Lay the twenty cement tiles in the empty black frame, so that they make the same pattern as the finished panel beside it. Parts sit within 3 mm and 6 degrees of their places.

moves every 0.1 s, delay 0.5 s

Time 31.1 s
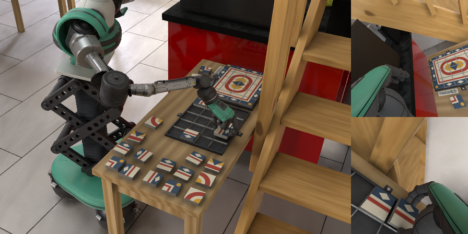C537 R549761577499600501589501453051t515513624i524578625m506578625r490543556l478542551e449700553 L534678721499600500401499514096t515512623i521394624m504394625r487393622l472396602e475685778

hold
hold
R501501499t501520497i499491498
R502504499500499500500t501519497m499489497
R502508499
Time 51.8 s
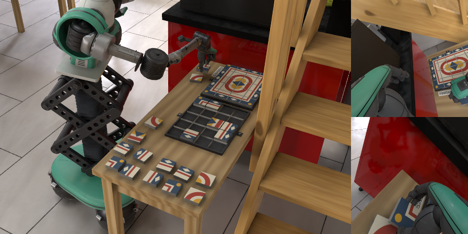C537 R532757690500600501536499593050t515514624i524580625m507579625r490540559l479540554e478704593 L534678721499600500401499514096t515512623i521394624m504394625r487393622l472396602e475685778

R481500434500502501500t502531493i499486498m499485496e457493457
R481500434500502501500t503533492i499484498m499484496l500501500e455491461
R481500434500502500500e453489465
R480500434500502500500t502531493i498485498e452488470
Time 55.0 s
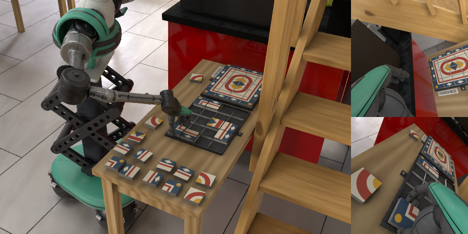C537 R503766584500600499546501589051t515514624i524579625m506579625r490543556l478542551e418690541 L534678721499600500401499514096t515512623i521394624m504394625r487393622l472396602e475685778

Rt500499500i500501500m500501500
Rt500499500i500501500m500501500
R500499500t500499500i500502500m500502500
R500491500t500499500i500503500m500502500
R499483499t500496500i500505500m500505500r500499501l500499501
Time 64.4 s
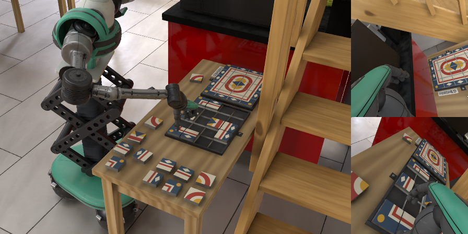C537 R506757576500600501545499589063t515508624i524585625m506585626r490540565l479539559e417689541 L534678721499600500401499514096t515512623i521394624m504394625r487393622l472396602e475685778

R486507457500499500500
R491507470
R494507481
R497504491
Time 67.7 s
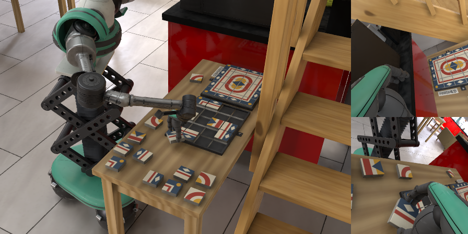C537 R503757570500600501458500591051t515513624i524579625m507579625r490541557l478541552e435697546 L534678721499600500401499514096t515512623i521394624m504394625r487393622l472396602e475685778

R506507525500483500500t502525495i499488498m500488497
R504506516500489500500t501523496i499489498m500489497
R501503507t501521497i499490499m500490498
R500501502t501520497i499491499
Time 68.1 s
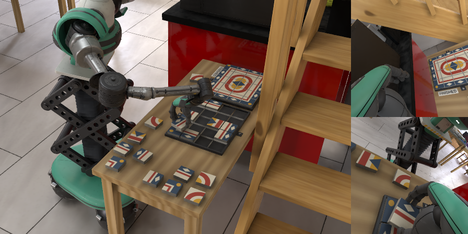C537 R508759591499600500419499558051t515513625i524578626m506578626r490543556l478542551e451701555 L534678721499600500401499514096t515512623i521394624m504394625r487393622l472396602e475685778

Rm500491498
hold
R500499500t501521497i499490499
Rm500490497
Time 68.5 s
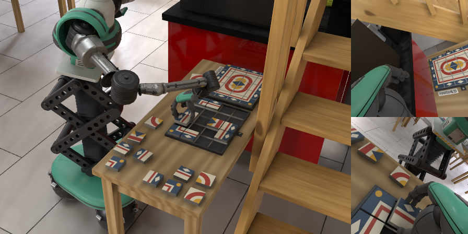C537 R509761597499600500411499546051t515513624i524578625m506578626r490543556l478542551e458703561 L534678721499600500401499514096t515512623i521394624m504394625r487393622l472396602e475685778

hold
hold
R499501500499499500500t501522496i499489498m499489497
R499503500499499501500t501523496
R499507500499499501500
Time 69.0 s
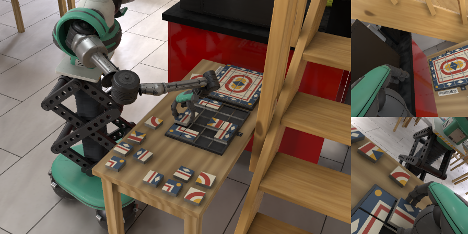C537 R509761597499600500412499547051t515513624i524579626m506579626r490543556l478542551e457703560 L534678721499600500401499514096t515512623i521394624m504394625r487393622l472396602e475685778

R500509500t502524495
R500509501t502525495i499488498m500488497
R500507501
hold
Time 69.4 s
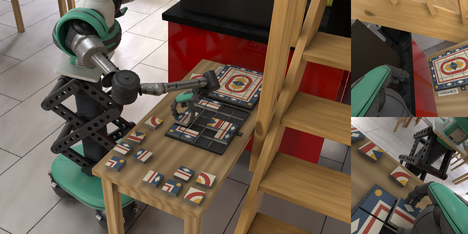C537 R509762597499600499411499546051t515513624i523579625m506579625r490543556l478542551e458703561 L534678721499600500401499514096t515512623i521394624m504394625r487393622l472396602e475685778

hold
hold
R500500500t501518497i500491499m500491498
R500501500t500506500i500497500m500497500
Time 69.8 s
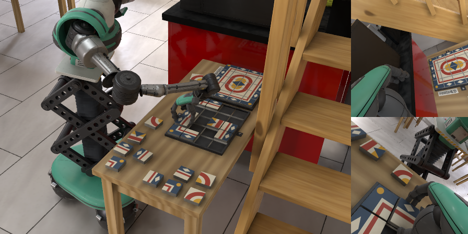C537 R509766597498600499411499546051t515513624i523579625m506579625r490543556l478542551e458705562 L534678721499600500401499514096t515512623i521394624m504394625r487393622l472396602e475685778

Rt500499500i500501500m500501500
R500499499t500499500i500501500m500501500
R500491499t500499500i500502500m500502500
R498482499t500498500i500502500m500502500
R493479497t500496500i500505500m500505500r500499501l500499501
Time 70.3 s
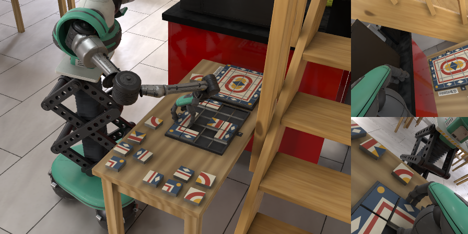C537 R509766597499600499411499546051t515513624i524579625m506579626r490543556l478542551e458705562 L534678721499600500401499514096t515512623i521394624m504394625r487393622l472396602e475685778

R484482493t500497500i500504500r500499502l500500503
R470487486500499500500r500498506l500499504
R456493479501498500500r500499504l501497504e461489471
R447500475501498500500l501498505
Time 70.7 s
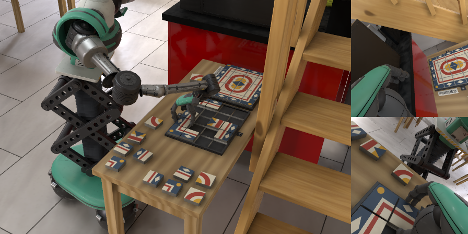C537 R509763597499600499411499546056t515510624i524581625m506581626r490543556l478542551e458704561 L534678721499600500401499514096t515512623i521394624m504394625r487393622l472396602e475685778

R445504474501498500500t500501500r500500502
R445507474501498500500l501500502
R446508475501498500500r500500502l501500502
R451508478500498501500r500500502
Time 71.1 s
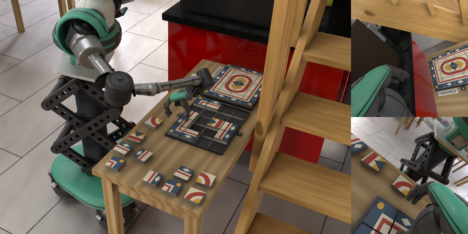C537 R496758590499600500410500544063t515508624i524585625m506585626r490541561l478539556e448701552 L534678721499600500401499514096t515512623i521394624m504394625r487393622l472396602e475685778

R459507481500498501500r500500502
R472507487r500500502
R483507492r500500502
R492504496
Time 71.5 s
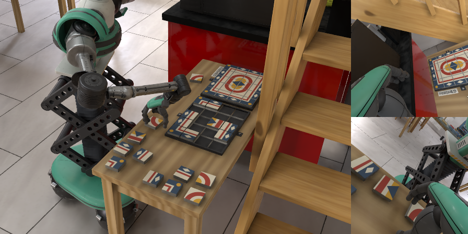C537 R476760581500600500409500542062t515508624i524585625m506585626r490541563l479539559e427694543 L534678721499600500401499514096t515512623i521394624m504394625r487393622l472396602e475685778

hold
hold
hold
R500503500
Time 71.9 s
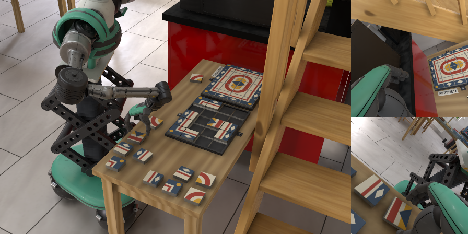C537 R464763575500600500408500540062t515508624i524585625m506585626r490541565l479539560e415689540 L534678721499600500401499514096t515512623i521394624m504394625r487393622l472396602e475685778

R500506500
R500510500
R500511500t500503500i500497500m500497500
R500509500500499500500t500505500i500495500m500495500
R500505500t500505500i500495500m500495500
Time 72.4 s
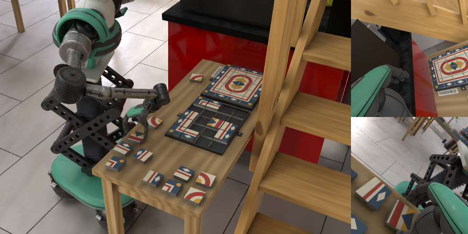C537 R463764574500600500408500540062t515508624i524585625m506585626r490541566l479539560e415689540 L534678721499600500401499514096t515512623i521394624m504394625r487393622l472396602e475685778

Rt500505500i500495500m500495500
Rt500501500i500499500m500499500
R500499500t501516498i499493499m500493498r500500499l500500498
R500497500t502532493i499486498m500486496r500500497l500500497
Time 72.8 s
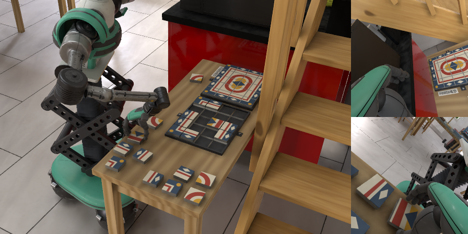C537 R463768574499600500408499540057t515511624i524582625m506583626r490541566l479539560e416691541 L534678721499600500401499514096t515512623i521394624m504394625r487393622l472396602e475685778

R500491500t504542488i498480496m500480494l501500497
R501484501500501500500t503540488r500500497l501501497
R506480503500505500500i498479496m499479494r500500497
R514481506500511500500t503535491i499481497m499481495l500500498
R529483512500521500500t502529493i499484497m499484496r500500497l500500498
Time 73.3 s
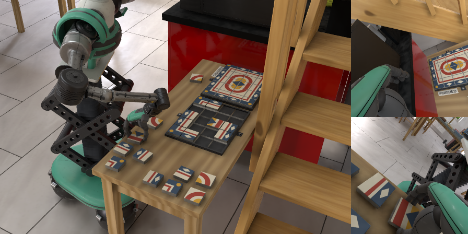C537 R463768574499600500408499540051t515514624i524580625m506580625r490541565l479539558e416691541 L534678721499600500401499514096t515512623i521394624m504394625r487393622l472396602e475685778

R542486518500530500500t502522496i499488499m500488498l500500498
R551491521500535500500t501517497i499491499m500491498r500501497l500501498e525509504
R553497522500537500500t501513499i499493500m500493499r500501497l500501498e525508505
R553499522500538499500t500510499i500494500m500494499l500501498
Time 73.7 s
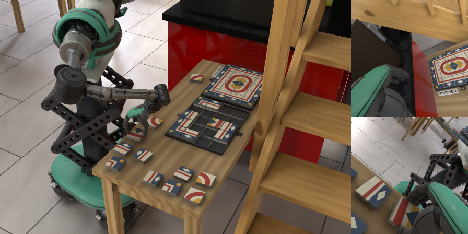C537 R465762575499600500410499544050t515515624i524580625m506580625r490541561l479540555e416689540 L534678721499600500401499514096t515512623i521394624m504394625r487393622l472396602e475685778

R553500522500538499500t501513499i500493500m500493499r500501498
R553500522500538499500t501520497i499490499m500490498r500502499
R553500522500538499500t502528494i499486497m499486496
R553501522500538499500t502529493l500501500
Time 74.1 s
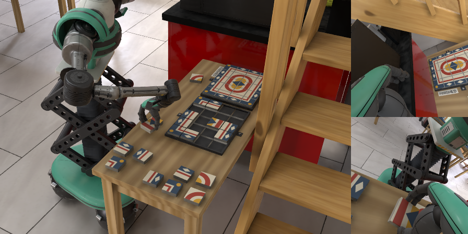C537 R484757584499600500441499581051t515514624i524580625m506580626r490541558l478541553e426693542 L534678721499600500401499514096t515512623i521394624m504394625r487393622l472396602e475685778

R553503522500537498500t502528494
R547505520500533498500t502527495m500487497e518504508
R539506516499528498500t502526495i499487498m500488497
R527507511499520499500t502524496i499488499
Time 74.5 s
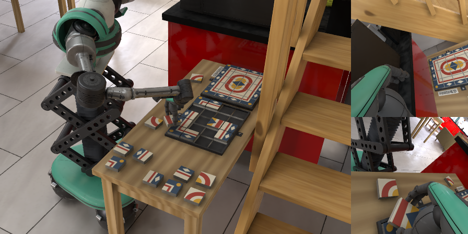C537 R503757592498600500484499599051t515513625i524579626m507579626r490543556l478541551e434697545 L534678721499600500401499514096t515512623i521394624m504394625r487393622l472396602e475685778

R517507507500512499500t502522496i499490499m499490498
R508505503500506499500t502520497
Rt502519497i499491499m500491498
hold
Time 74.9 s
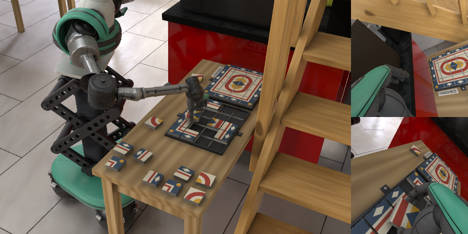C537 R523759601499600501532499595051t515514624i524579625m506579625r490543556l478542551e442699549 L534678721499600500401499514096t515512623i521394624m504394625r487393622l472396602e475685778

Rt501521497i499490499m500490498
Rt501523496i499489498m499489497
Rt501524495i499488498
hold
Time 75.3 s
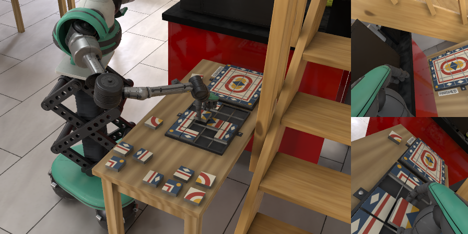C537 R529761603499600501546500589051t515513624i524579625m506579625r490543556l478542551e444701551 L534678721499600500401499514096t515512623i521394624m504394625r487393622l472396602e475685778

Rt501525495m500489497
Rt501526495i499488498m500488497
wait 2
R500502500499500499500
R501505500t502524496
R500508500499499499500
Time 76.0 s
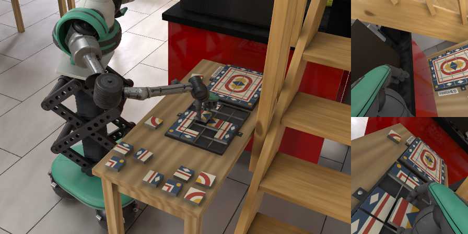C537 R529761603500600501546500589051t515514624i524579625m506579625r490543556l478542551e444701550 L534678721499600500401499514096t515512623i521394624m504394625r487393622l472396602e475685778

R500509501
R500509500
R500508500t501524496i499489499m500489498
hold
